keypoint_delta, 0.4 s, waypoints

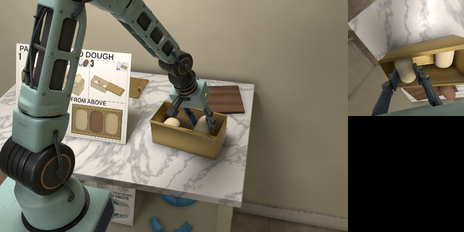R 68 711 826, 28 94 21, -90 18 40, 45. Base. Camera 1684, -2 63 78, 100 3 0

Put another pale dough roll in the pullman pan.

R506542497497500503506499499 B500500500
